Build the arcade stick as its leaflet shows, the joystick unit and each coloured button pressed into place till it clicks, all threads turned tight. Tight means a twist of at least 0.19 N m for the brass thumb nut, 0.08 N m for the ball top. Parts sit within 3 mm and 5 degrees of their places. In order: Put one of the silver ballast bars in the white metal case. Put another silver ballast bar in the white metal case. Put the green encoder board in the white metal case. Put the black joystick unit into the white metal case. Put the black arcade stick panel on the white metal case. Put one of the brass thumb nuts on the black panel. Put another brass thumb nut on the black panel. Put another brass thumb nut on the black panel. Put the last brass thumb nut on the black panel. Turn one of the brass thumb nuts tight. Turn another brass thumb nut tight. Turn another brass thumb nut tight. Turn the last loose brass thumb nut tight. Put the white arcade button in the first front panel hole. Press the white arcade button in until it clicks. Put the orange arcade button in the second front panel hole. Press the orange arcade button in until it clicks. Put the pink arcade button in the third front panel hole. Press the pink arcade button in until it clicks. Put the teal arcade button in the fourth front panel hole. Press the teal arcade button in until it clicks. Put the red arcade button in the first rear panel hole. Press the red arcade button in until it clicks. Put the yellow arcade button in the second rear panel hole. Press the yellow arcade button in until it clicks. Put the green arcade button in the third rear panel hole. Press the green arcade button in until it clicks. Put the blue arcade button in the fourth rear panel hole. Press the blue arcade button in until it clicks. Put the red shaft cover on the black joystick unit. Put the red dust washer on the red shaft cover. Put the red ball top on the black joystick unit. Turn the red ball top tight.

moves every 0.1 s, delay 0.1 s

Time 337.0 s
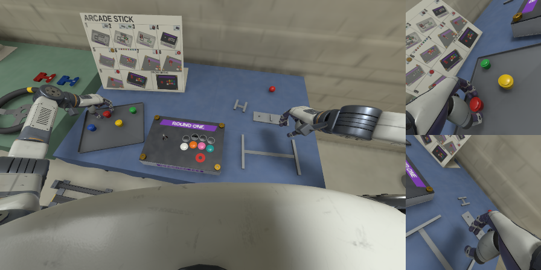C562 R577624321500600500480500598032t515523624i524570625m506571625r490540566l479539559e637537248 L372657363500600500438500422038t515479625i523427626m506425625r490460566l478461559e380599270 E497562

Li500505500m500505500r500501500
Lt500496500i500504500m500504500r500500501l500500501
Lt500500499i500501500m500505500
Lt500494498i500504499m500502499r500499499
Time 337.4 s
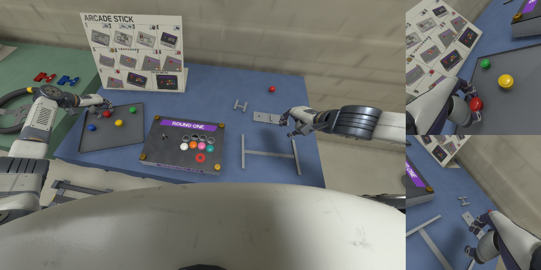C562 R577624321500600500480500598032t515523624i524570625m506571625r490540566l479539559e637537248 L372657363500600500438500422030t515476625i524431626m506430625r490460566l479461559e380599270 E497562

Lt501489497i500506498m500504498r500500497l500500498
Lt501486497i499506498m500504498l501500497
Lt501490498i499504499m500504499r500500497
Li499505499r500500497l501499497
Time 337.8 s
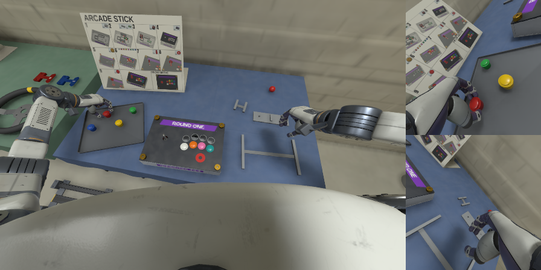C562 R577624321500600500480500598032t515523624i524570625m506571625r490540566l479539559e637537248 L372657363500600500438500422027t515474624i524432625m506431625r490460564l479461557e380599270 E497562

Lr500500497
Lr500500497l500500498
Lt501490498r500500497l500500498
Ll500500498
L500495500t501489498i499506499m500505498r500499497l500499498
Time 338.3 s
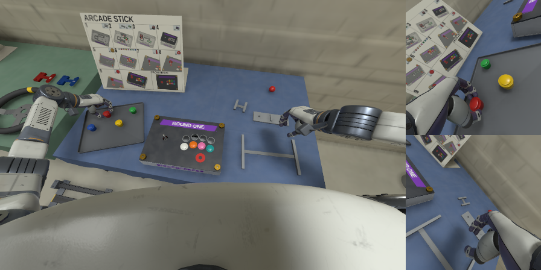C562 R577624321500600500480500598032t515523624i524570625m506571625r490540566l479539559e637537248 L372657363500600500438500422028t515474624i524432625m506431625r490460560l479461554e380599270 E497562

L500485500l500499498
L504473499
L513463495t501488497r499499499l500499499
L526465490
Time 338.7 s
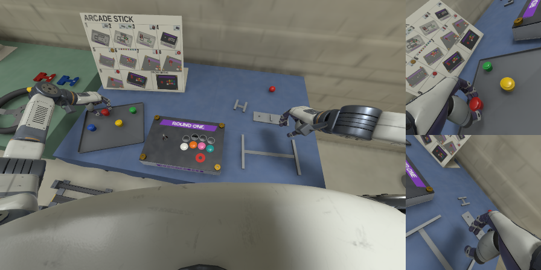C562 R577624321500600500480500598032t515523624i524570625m506571625r490540566l479539559e637537248 L374650362500600500438500422027t515474624i524432625m506431625r490459557l479459552e377597267 E497562

L539477484
L548488481t501487497i499507498m500506498r500499499l500499499
L551492480
L552493481r500498499
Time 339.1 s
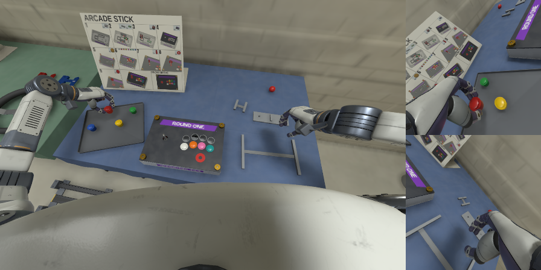C562 R577624321500600500480500598032t515523624i524570625m506571625r490540566l479539559e637537248 L390641356499600500438500422027t515474624i524432625m506431625r490458556l478458551e374599257 E497562

L551494480
L552493480
L552493480
L552493481
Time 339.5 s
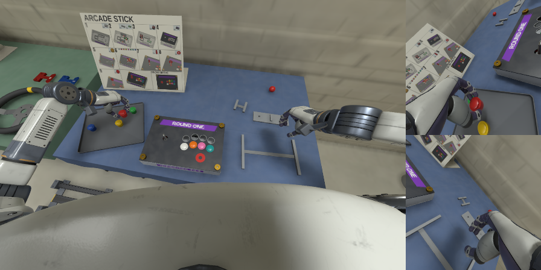C562 R577624321500600500480500598032t515523624i524570625m506571625r490540566l479539559e637537248 L410638348499600500438500422027t515474624i524432625m506431625r490457556l478458550e374601252 E497562

L552494480
L551493481
L551493480
L551492480
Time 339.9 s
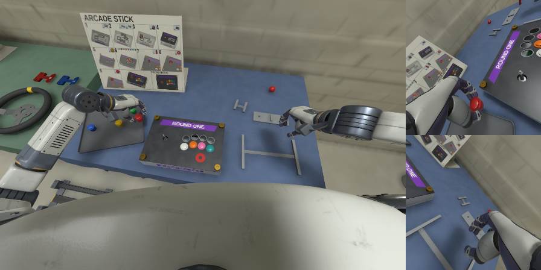C562 R577624321500600500480500598032t515523624i524570625m506571625r490540566l479539559e637537248 L432635340500600500438500422027t515474624i524432625m506431625r490457556l478458550e378605253 E497562

L551492481
L552493481
L552493481
L552493480e530521515
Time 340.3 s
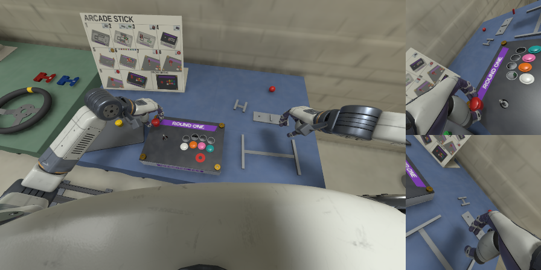C562 R577624321500600500480500598032t515523624i524570625m506571625r490540566l479539559e637537248 L450633334500600500438500422027t515474624i524432625m506431625r490457556l478458550e383610256 E497562

L551493480e534521515
L548500481e533520512
L544513484
L531522488
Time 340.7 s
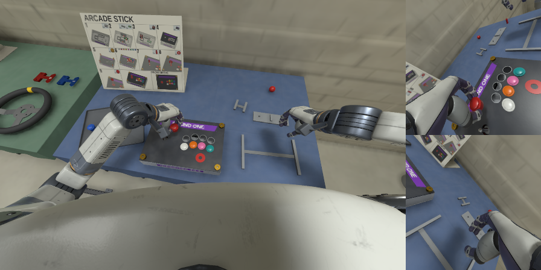C562 R577624321500600500480500598032t515523624i524570625m506571625r490540566l479539559e637537248 L473631325500600500438500422027t515474624i524432625m506431625r490457556l478458550e399620262 E497562

L517525493
L504519498
L500510499500500499500
hold
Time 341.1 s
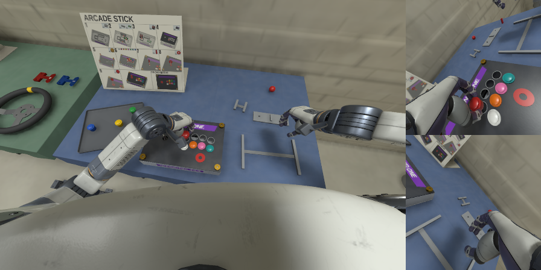C562 R577624321500600500480500598032t515523624i524570625m506571625r490540566l479539559e637536248 L479640322500600500438500422027t515474624i524432625m506431625r490457556l478458550e401622259 E497562

L500500500
hold
hold
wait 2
L499506500
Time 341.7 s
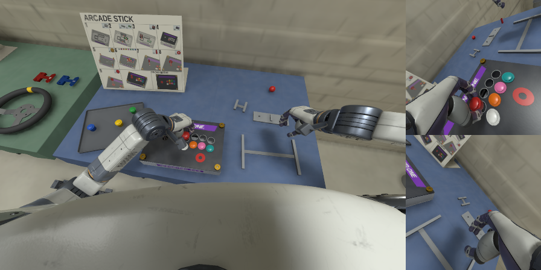C562 R577624321500600500480500598032t515523624i524570625m506571625r490540566l479539559e637536248 L479640322500600500438500422027t515474624i524432625m506431625r490457556l478458550e401622259 E497562

L499512500
L499516500
L499515500
L499509500
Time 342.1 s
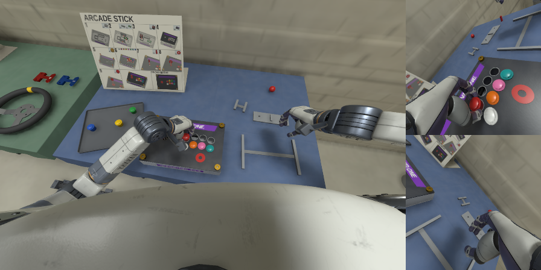C562 R577624321500600500480500598032t515523624i524570625m506571625r490540566l479539559e637536248 L479645322500600500438500422027t515474624i524432625m506431625r490457556l478458550e401623256 E497562

hold
hold
L500500500t500490498i499506499m500504499
Lt500497500i500502500m500501500
Lt500501500i500499500m500499500
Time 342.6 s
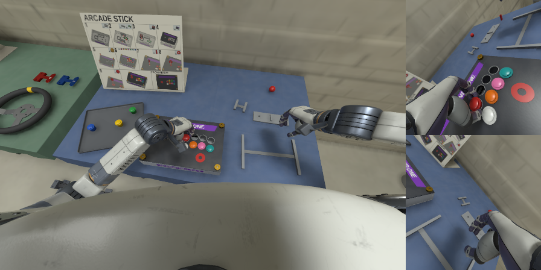C562 R577624321500600500480500598032t515523624i524570625m506571625r490540566l479539559e637536248 L478646322500600500438500422028t515474624i524432625m506431625r490457556l478458550e401623256 E497562

Lt500503500i500497500m500497500
Lt500504500i500496500m500496500
hold
Lm500500499
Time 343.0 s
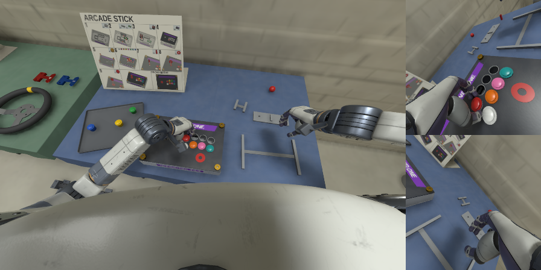C562 R577624321500600500480500598032t515523624i524570625m506571625r490540566l479539559e637536248 L478646322500600500438500422033t515476624i524429625m506427625r490457556l478458550e401623256 E497562

Lt501503500m500501500
L500499500m500501500
L501493500
L502488502t502501500
L508489510t501501500r500501501l500500501
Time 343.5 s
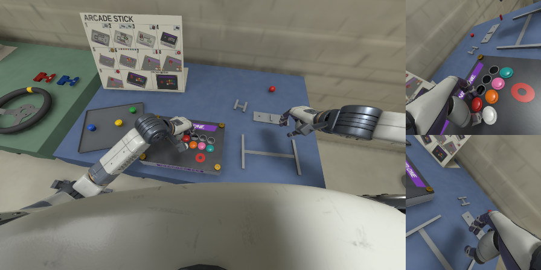C562 R577624321500600500480500598032t515523624i524570625m506571625r490540566l479539559e637536248 L479644322501600500438500422037t515479624i524428626m506428625r490457556l478458550e401623257 E497562

L513495517r500502504l500502504
L512503515t499500500i500499500m500499500r500501503l501502506
L507509509r500502506l501501503
L502512503r500501504l501502503
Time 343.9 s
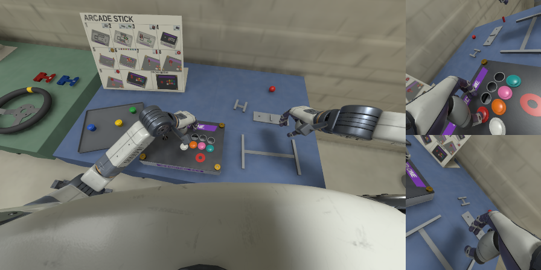C562 R577624321500600500480500598032t515523624i524570625m506571625r490540566l479539559e637536248 L483643328500600500438500422037t515480624i524427626m506427625r490458559l478460555e406624262 E497562

L501511500r500500504l501502503
L500511500r500500502
L499511500500500501500r500500502l500500502
hold
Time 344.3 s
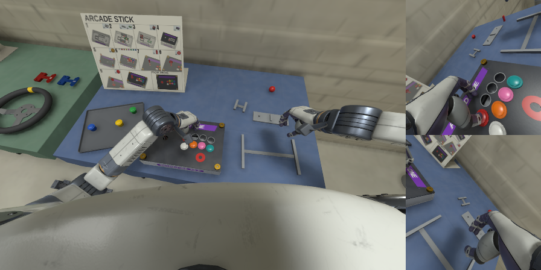C562 R577624321500600500480500598032t515523624i524570625m506571625r490540566l479539559e637537249 L483644329500600500438500422039t514481624i524427626m506427625r490459564l479462558e406624263 E497562

Lt501498501r500500501l500499501
L499510500
hold
hold
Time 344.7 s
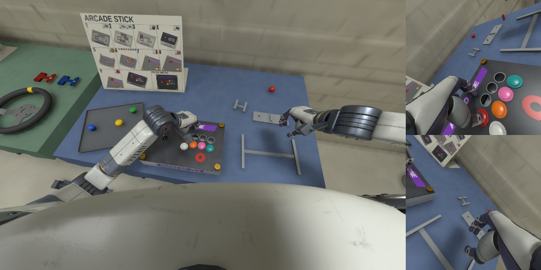C562 R577624321500600500480500598032t515523624i524570625m506571625r490540566l479539559e637537249 L483644329499600499438499422039t515481624i524427626m506427625r490459565l479461559e407624264 E497562

L499501500
L498490500t501502501i500496500m500496501r500500501
L492473502
L483462504t500504500m500497500
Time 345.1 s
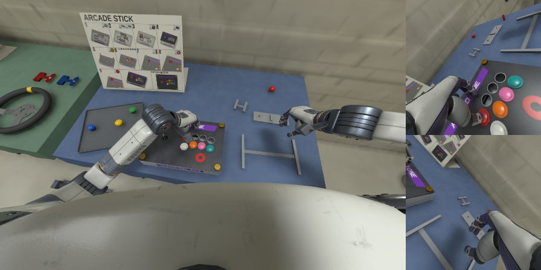C562 R577624321500600500480500598032t515523624i524570625m506571625r490540566l479539559e637536248 L482640328499600500438499422043t515481625i524424626m506424626r490459566l479461559e406623264 E497562

L468471507
L455488510
L448502512
L446507513
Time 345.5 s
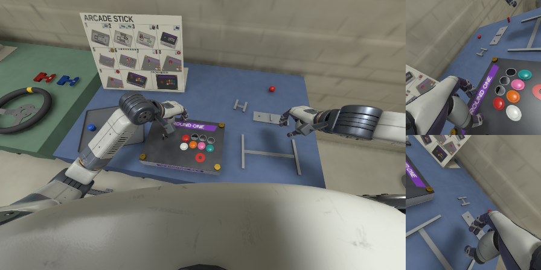C562 R577624321500600500480500598032t515523624i524570625m506571625r490540566l479539559e637536248 L469632332500600500438500422046t515484625i524423626m506423625r490459566l479461559e398618265 E497562

L447508512
L447508512
L447509512
L448508513
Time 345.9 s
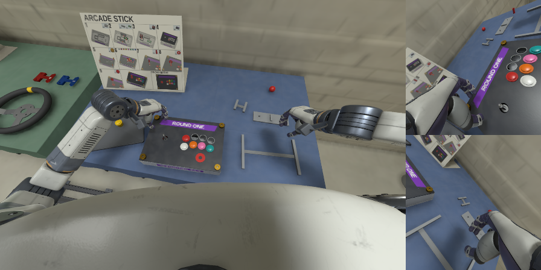C562 R577624321500600500480500598032t515523624i524570625m506571625r490540566l479539559e637536248 L444636337500600500438500422046t515484625i524423626m506423625r490459566l479461559e382609255 E497562

L447508513
L447508512
L447509512e487487489
L447509512
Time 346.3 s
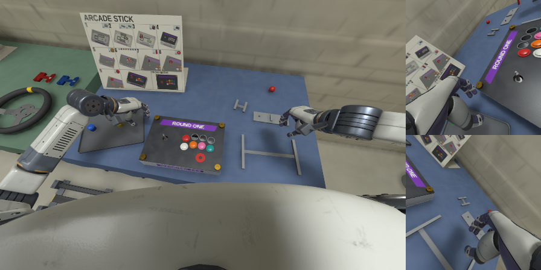C562 R577624321500600500480500598032t515523624i524570625m506571625r490540566l479539559e637536248 L426639341500600500438500422046t515484625i524423626m506423625r490459566l479461559e376603251 E497562

L447508513
L447508512
L448508512
L452510511
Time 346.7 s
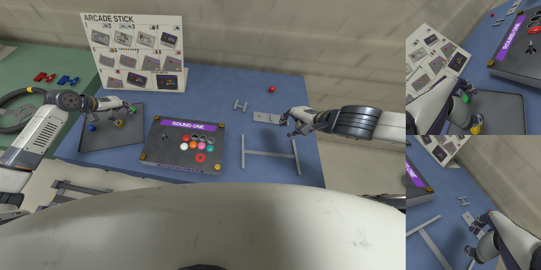C562 R577624321500600500480500598032t515523624i524570625m506571625r490540566l479539559e637536248 L402643347500600500438500422046t515484625i524423626m506423625r490459566l479461559e372598249 E497562

L466513508
L482516504
L494511502
hold
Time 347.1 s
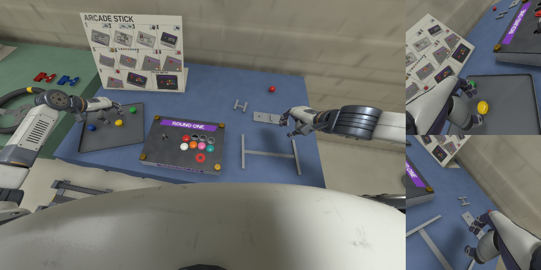C562 R577624321500600500480500598032t515523624i524570625m506571625r490540566l479539559e637536248 L392648349500600500438500422046t515484625i524423626m506423625r490459566l479461559e372599251 E497562

L500500500
hold
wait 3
L500510500
L500519500
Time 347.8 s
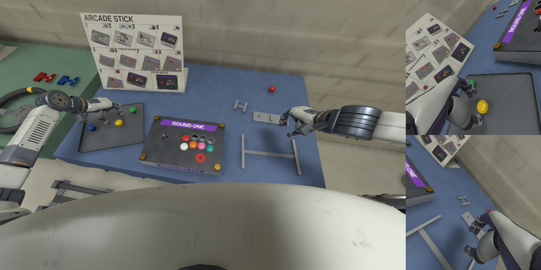C562 R577624321500600500480500598032t515523624i524570625m506571625r490540566l479539559e637536248 L392648349500600500438500422046t515484625i524423626m506423625r490459566l479461559e373599251 E497562

L500524500
L500520500
L500513500
hold
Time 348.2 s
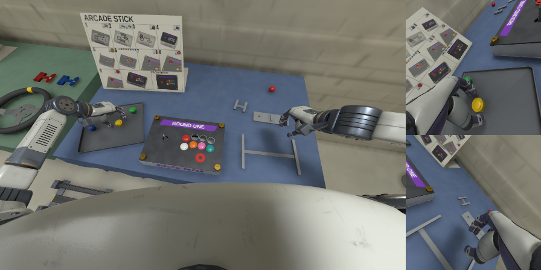C562 R577624321500600500480500598032t515523624i524570625m506571625r490540566l479539559e637536248 L392657349500600500438500422046t515484625i524423626m506423625r490459566l479461559e375602251 E497562

L500500500
Lt500493500i500506500m500506500
L500500500i500512500m500511500
Lt500493500
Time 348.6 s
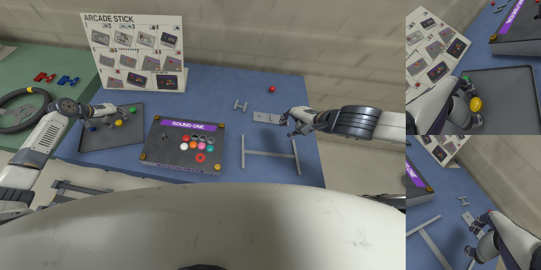C562 R577624321500600500480500598032t515523624i524570625m506571625r490540566l479539559e637537248 L392657349500600500438500422040t515481625i524426626m506426625r490459566l479461559e375602251 E497562

Lt500494500m500505500
Lt500498500i500501500m500500499
Lt500493498i499503499m500502499r500500499
Lt501488496i499506498m500505498r500500497l500500497
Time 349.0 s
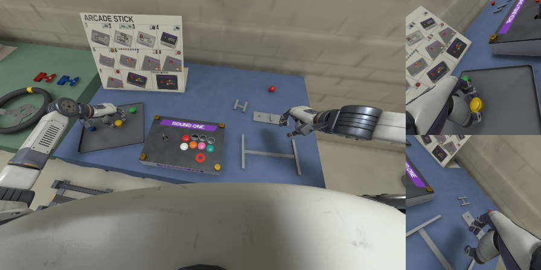C562 R577624321500600500480500598032t515523624i524570625m506571625r490540566l479539559e637537248 L392657349500600500438500422030t515477625i524433626m506432625r490459566l479461559e375602251 E497562

Lt501485496i499508498m500507498l501500497
Lr500500497
Li499508498r500500497l501499498
Ll501499498
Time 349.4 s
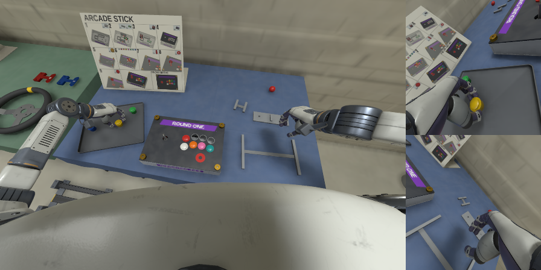C562 R577624321500600500480500598032t515523624i524570625m506571625r490540566l479539559e637537248 L392657349500600500438500422027t515475624i524434626m507433625r490459562l479461556e375602251 E497562

Lr500500497l500500498
Lr500500497l500500498
hold
L500494500r500499497l500499498
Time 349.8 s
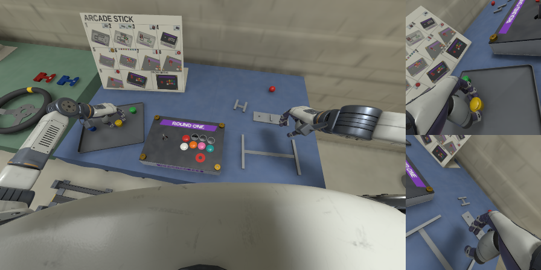C562 R577624321500600500480500598032t515523624i524570625m506571625r490540566l479539559e637537248 L392657349500600500438500422027t515475624i524434625m507433625r490459559l479460553e375602251 E497562

L500483500
L504469499
L512457497r499499499l500499499
L526460493
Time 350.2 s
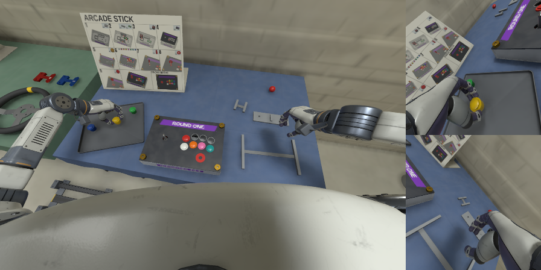C562 R577624321500600500480500598032t515523624i524570625m506571625r490540566l479539559e637537248 L394646349500600500438500422027t515475624i524434625m507433625r490458557l478459552e372598250 E497562

L541472490
L552486487
L557493486
L557495485500500499500
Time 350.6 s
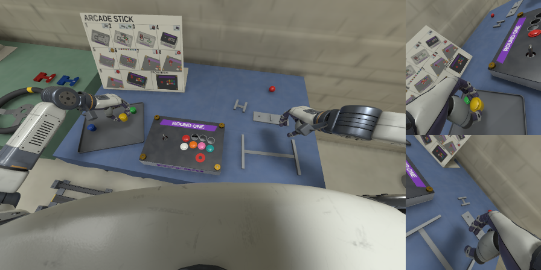C562 R577624321500600500480500598032t515523624i524570625m506571625r490540566l479539559e637537248 L413638344499600500438500422027t515475624i524434625m507433625r490458556l478458551e372598249 E497562

L557496485
L557496485
L557496486
L557496486
